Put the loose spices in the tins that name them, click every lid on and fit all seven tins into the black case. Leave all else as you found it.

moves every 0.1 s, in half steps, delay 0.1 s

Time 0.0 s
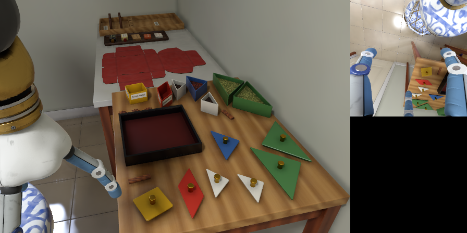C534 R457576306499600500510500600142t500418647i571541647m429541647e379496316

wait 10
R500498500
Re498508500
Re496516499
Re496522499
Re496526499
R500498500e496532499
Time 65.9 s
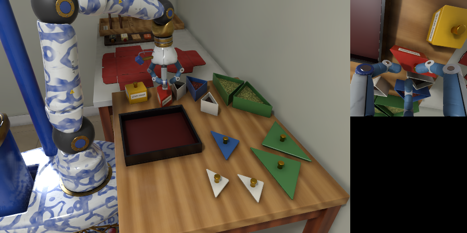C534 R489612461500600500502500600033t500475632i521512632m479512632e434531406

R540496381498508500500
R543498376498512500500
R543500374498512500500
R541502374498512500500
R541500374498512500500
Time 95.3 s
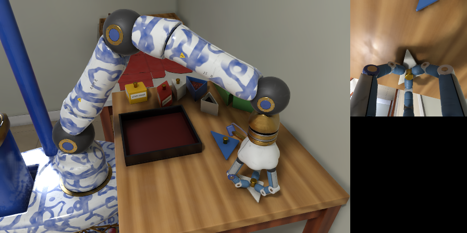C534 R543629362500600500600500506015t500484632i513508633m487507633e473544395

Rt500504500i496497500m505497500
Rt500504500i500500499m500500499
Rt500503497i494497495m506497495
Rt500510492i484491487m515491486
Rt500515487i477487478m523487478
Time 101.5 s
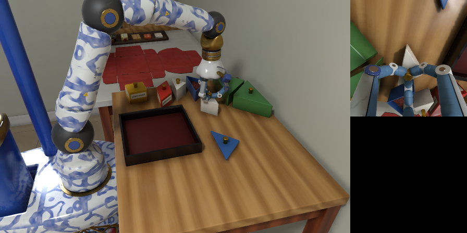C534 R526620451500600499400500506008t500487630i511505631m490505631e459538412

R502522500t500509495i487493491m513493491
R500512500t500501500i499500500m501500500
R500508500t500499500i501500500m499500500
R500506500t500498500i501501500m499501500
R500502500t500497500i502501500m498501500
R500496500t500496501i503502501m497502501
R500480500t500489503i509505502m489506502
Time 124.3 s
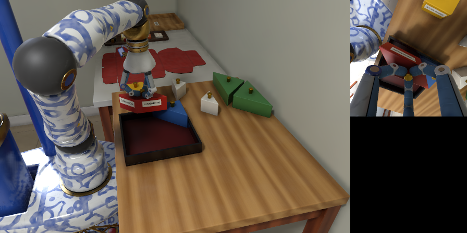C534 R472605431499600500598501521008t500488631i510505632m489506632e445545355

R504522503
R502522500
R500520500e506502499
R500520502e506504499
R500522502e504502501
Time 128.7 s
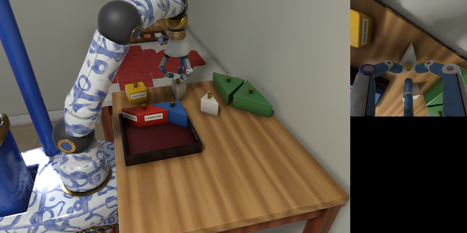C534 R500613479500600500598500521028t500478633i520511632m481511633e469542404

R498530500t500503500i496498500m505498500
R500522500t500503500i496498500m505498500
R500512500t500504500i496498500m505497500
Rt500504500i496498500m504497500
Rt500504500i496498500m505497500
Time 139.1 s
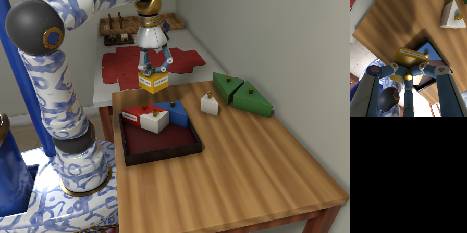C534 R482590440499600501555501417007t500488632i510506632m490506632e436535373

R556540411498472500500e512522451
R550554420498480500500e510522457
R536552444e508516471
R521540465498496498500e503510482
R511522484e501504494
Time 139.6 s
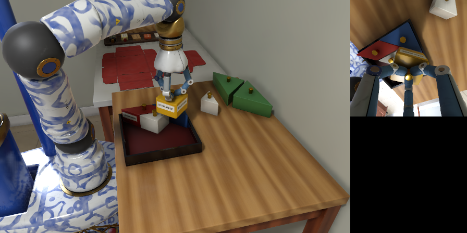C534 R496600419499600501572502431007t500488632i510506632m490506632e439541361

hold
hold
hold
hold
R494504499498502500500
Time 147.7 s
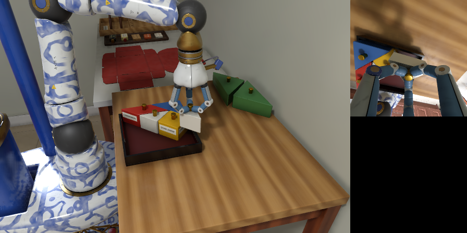C534 R507604407499600499502499400008t500488631i510506632m489506632e427532418

R496522501
R496522501
R498522502e502500492
R500522500
R500522500
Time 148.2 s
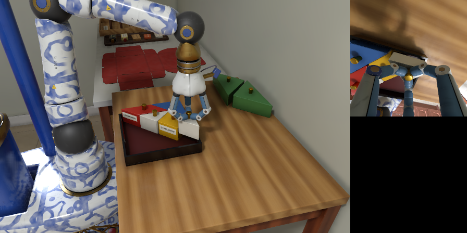C534 R506611407499600499502499400008t500488631i510506632m489506632e427533418

R502520500
R502520500
R502522500
R502522500
hold
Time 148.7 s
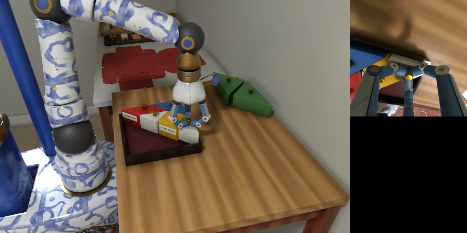C534 R506617407499600499502499400008t500488631i510506632m489506631e429532416

R502504500
hold
hold
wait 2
Re503502517
Rt500510493i485492488m515492488e504506529
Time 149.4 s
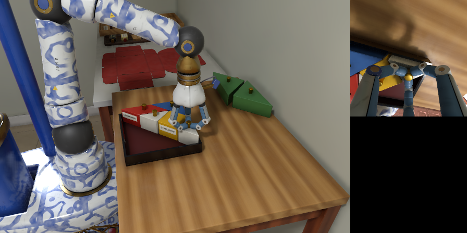C534 R506618407499600499502499400008t500488631i510506632m489506631e429532415

Rt500504497i493496495m507496495
Rt500499500i500500501m500500501
R502498500i501501500m499500500
Rt500498500i502501500m499501500
R500496500t500498500i502501500m498501500
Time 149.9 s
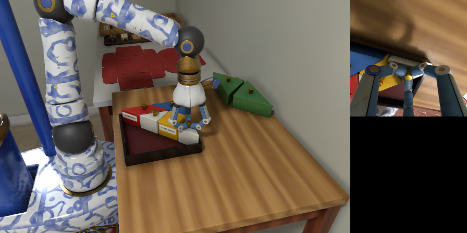C534 R507618407499600499502499400010t500487632i511506633m488506632e429533419

R500492500t500496500i504502500m496503500
R500478500t500490500i510506499m491506500
R500464500t500492500i508505499m492505500
R504460509i505503500m495503500
R512466523m499501501
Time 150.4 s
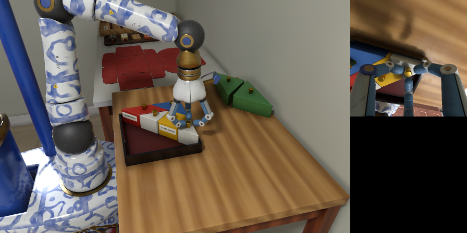C534 R507614407500600499502499400028t500478632i519511632m481511632e428533421

R529476551500498500500
R546484578500494500500
R556490597502490500500t500500501
R561494604502488498500
R560500608502486498500
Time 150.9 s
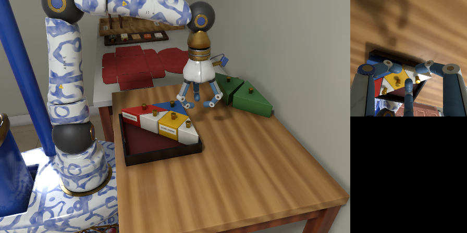C534 R515607423499600499506499400031t500476632i521512632m480512633e435534420

R560504610502486500500
R561506606502486500500
R563508606502484498500
R561508606502484498500
R561508606502486498500
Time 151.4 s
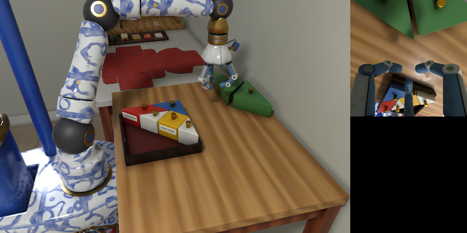C534 R532607451499600499519499402031t500476633i521512632m480512633e451545440

R559510603502488498500
R556514599502492498500
R544520578502496498500
R530522553
R515514525
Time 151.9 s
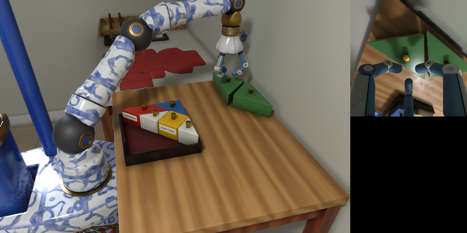C534 R546610477500600499527499404031t500476633i521512632m480512633e472564449

R506506509
hold
R500500500500498500500
hold
R500500500500500500500t500502500i499500501m502499500
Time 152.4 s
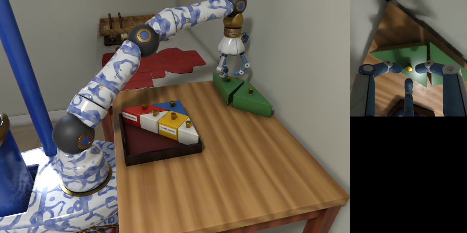C534 R548612480500600500528500404031t500476633i521512632m480512633e475567450

R500508498t500505500i496498501m504497500
R500520498i496498500m504497500
R498528498t500504500i495497500m504497500
R500530498t500504500i495497500m505497500
R500522498i495497500m505498500
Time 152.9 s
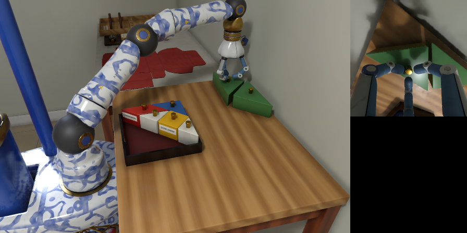C534 R548616480500600500528500404022t500481633i517510633m483509633e473567451

R500512500t500504500i495497500m505498500
Rt500504500i495497500m505497500
Rt500505500i495497500m505497500
Rt500505499i500500499m500500499
Rt500504496i493496494m507496494
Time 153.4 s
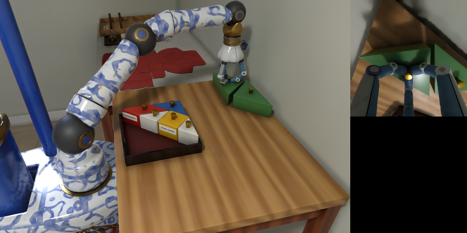C534 R548619480500600500528500404010t500487634i511506634m489506634e473567451

R500502500t500509492i486492488m514492488
Rt500513489i480488482m520488482
Ri481489484m518489484
hold
Rt500512491
R500496500
hold
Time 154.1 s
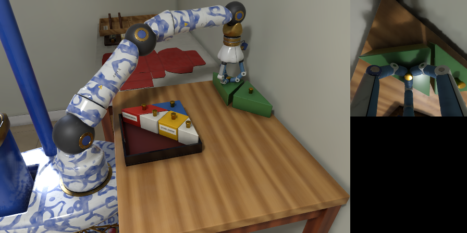C534 R548620480500600500528500404007t500488632i510506632m490506632e473567451

hold
R493478495
R483458484e482480497
R458446463
R434442444
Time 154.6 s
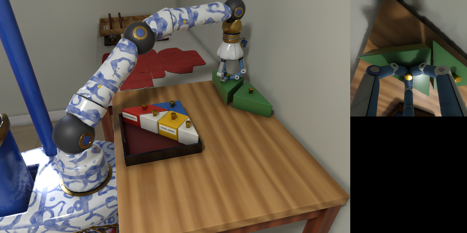C534 R547615479500600500528500404007t500488632i510506632m490506632e471565451

R418440429
R413446424
R411450423498496500500
R410450421498494500500e409432423
R408460419500494502500
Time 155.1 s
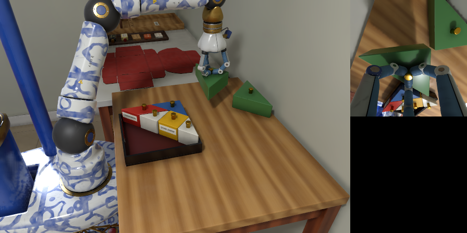C534 R526601461501600500529500404007t500488632i510506632m490506632e447544440

R408472421
R420486431497496504500
R437500445497496504500e520482304
R448504453e537506322
R443496446500498502500i482490484m519491484e519520353
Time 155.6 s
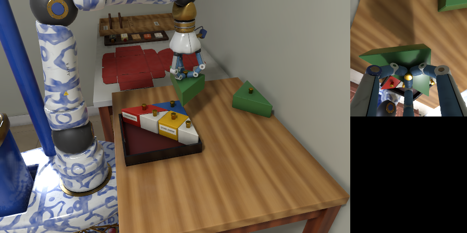C534 R504596442500600500534500406007t500488632i510506632m490506632e436531398

R423496436500494502500e497532361
R409498423e478542363
R402496418500496502500e463550375
R404500420e454554391
R409508423e449558404
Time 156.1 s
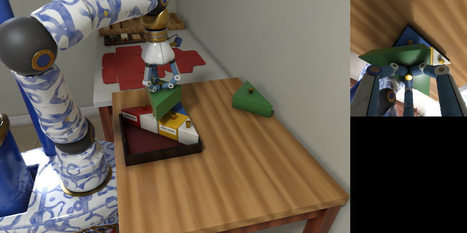C534 R484596424501600500538500407007t500488632i510506632m490506632e434541360

R423518434e456554424
R451532460e470538453
R477534483e486518479
R493518495
hold
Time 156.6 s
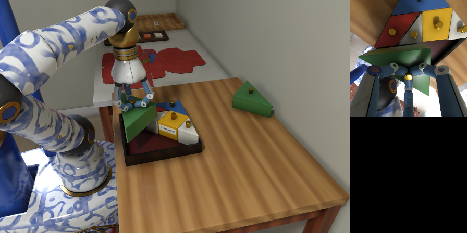C534 R468602410501600500538500407007t500488632i510506632m490506632e425553342

R500498500
hold
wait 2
R500500500
hold
hold
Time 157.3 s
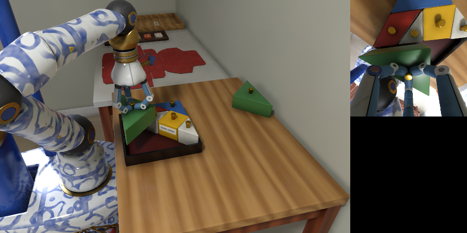C534 R467603410500600500538500407007t500488632i510506632m490506632e425553342

R499502504
R501508504498502498500
R501514504
R500518502
R502520500
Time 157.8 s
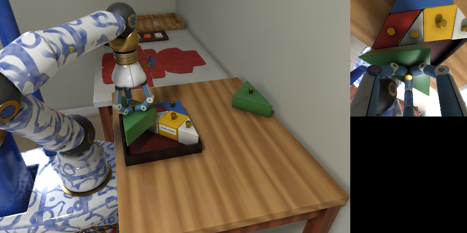C534 R468605410501600499537499407007t500488632i510506632m490506632e424552343

R504522503e506500499
R503522505e508500500
R502520502500500500500e506500499
R500520500e502502500
R500520500e500502500
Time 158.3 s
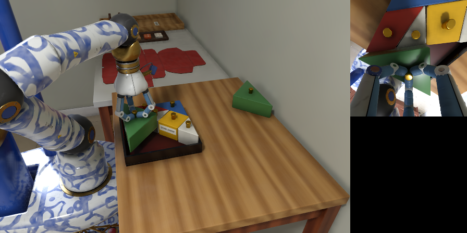C534 R468611411501600499537498407007t500488632i510506632m490506632e425552343

R500520500e500502500
R500520500e500500498
R500522500
R500520500
R500512500
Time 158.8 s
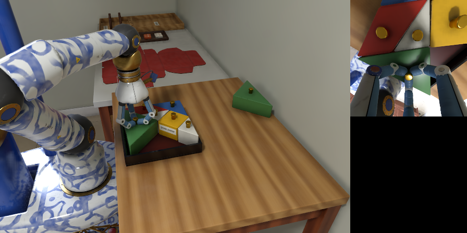C534 R468617411501600499537499407007t500488632i510506632m490506632e425552342

hold
hold
Re488494510
Re464480530
Ri481491485m519491485e446472545
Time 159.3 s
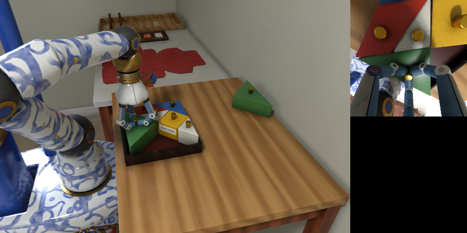C534 R468618411501600499537499407008t500488632i511506632m490506632e424552343

Re443470552
Re446472555
Re450474555
Re454478558
R502506500t500506496i489495493m510495493e466484546
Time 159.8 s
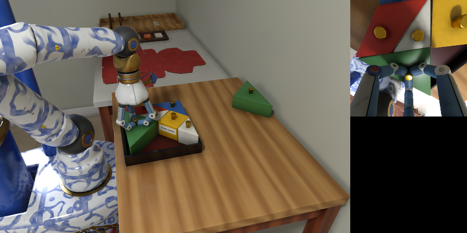C534 R468618411501600499537499407008t500488632i511506632m490506632e410544356

R502502500t500501500i499500500m501500500e486492522
R500500500t500499500i501500500m499500500
R500498500t500498500i502501500m499501500
R500496500t500498500i502501500m498501500
R500494500t500497500i502501500m498501500
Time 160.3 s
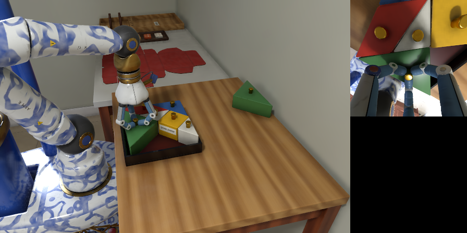C534 R468618411500600499537499407012t500486632i512507632m488507632e405543361

R500484500t500491500i508505500m492505500
R500468500t500489500m490506500
R509464506t500493500m493504500
R526472513t500498500
R554482525500494500500
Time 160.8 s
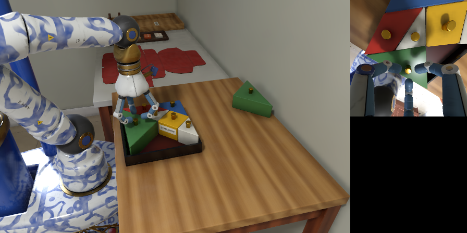C534 R469611412500600499537499407032t500475632i520511632m479512633e405542362

R582490539500486500500e570460559
R599496546500476500500e583460575
R604500549500464498500e579466587
R603500549501456496500e571476594
R601500548501452496500
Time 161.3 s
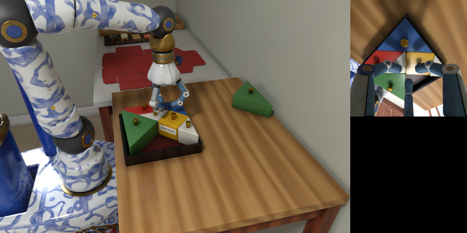C534 R492609423499600499556500417032t500476632i520512633m479513633e422533380

R601500546500452498500
R599500546500452498500
R601500546500452498500
R599500548500452498500
R601502548500452498500
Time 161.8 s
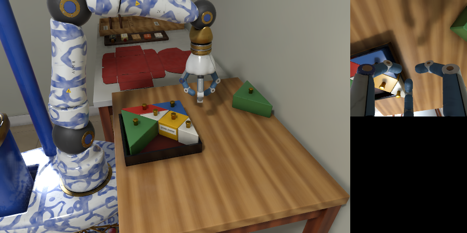C534 R519609436499600499586500449032t500476632i520512633m479513633e440533411

R599502548500452498500
R599502548502454498500
R601500548502456498500
R604502549500462498500
R606502549500472498500
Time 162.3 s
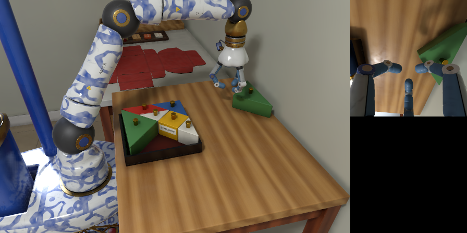C534 R546609449499600499599501488032t500476632i520512633m479512633e464546431

R592508542502482498500
R564518529
R535516517
R515508507
hold
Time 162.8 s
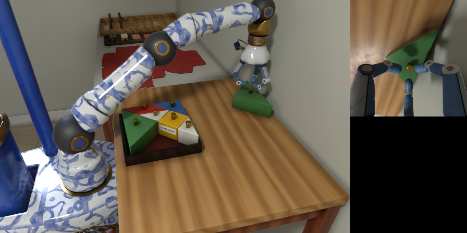C534 R563612457500600500600500499032t500476632i520512633m479512633e488568434

R500498500
hold
hold
R502512500t500506500i496498500m504497500
R502524502
R502530502t500505500i496498500m504497500
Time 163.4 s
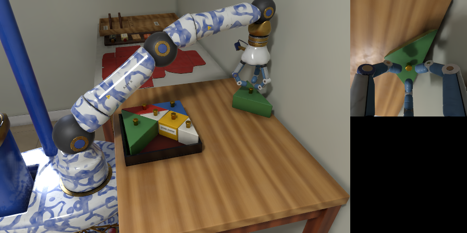C534 R564613458500600500600500499030t500477632i520511633m480512633e488568434

R500528500t500504500i496498500m504498500
R500520500i496498500m504498500
R500510500t500503500i496497500m504498500
Rt500504500i496497500m504497500
Rt500504500i496497500m504497500
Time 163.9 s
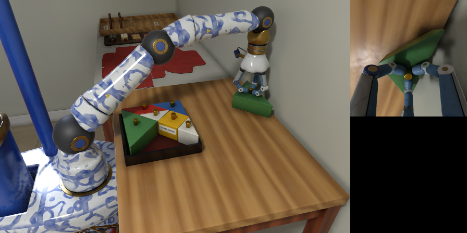C534 R564619458500600500600500499016t500484633i514508633m486508633e487567435

Rt500499500i495498500m504497500
Ri495498500m500500499
Rt500505497i493496495m507496495
Rt500512492i487493488m514492488
Rt500512493
Rt500510494
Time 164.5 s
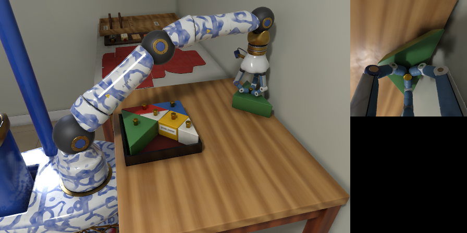C534 R564619458500600500600500499008t500487632i509505632m489506632e487567435

R498494500m513493490
R491480494t500509494
R481462484500502500500
R460444466500510500500
R440434452500522500500t500510493i487492489m515491488
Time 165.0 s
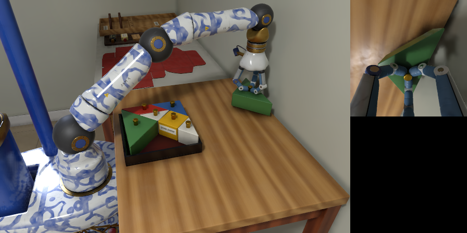C534 R562615456500600500600500498008t500487632i509505632m489506632e484564434

R430436443500534500500t500512492i485492487m517490486
R430446443500546500500t500513491i483491485m518489485
R430452441500552502500m518489484
R430452441500554502500
R430456441500554502500
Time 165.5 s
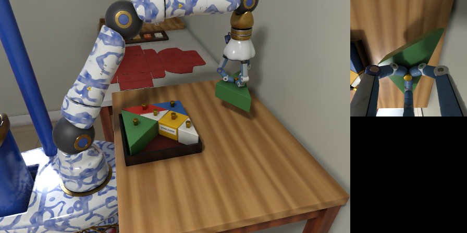C534 R544601442501600501594500465007t500488632i509505632m489507632e464545427

R426462441500556502500
R424470440500556502500
R424478438500554502500
R424486438500554502500
R423490438500556502500
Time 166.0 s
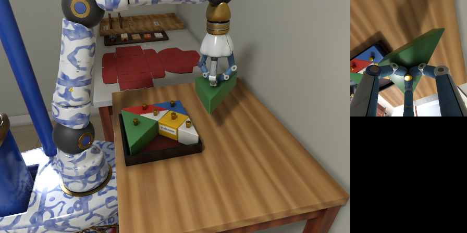C534 R525592426501600501566500425007t500488632i509505632m489507632e444534413

R423494436500556502500
R423498436500554502500
R421500436500552502500e435508394
R419504435500548502500e434518401
R421520436500538502500e431524417
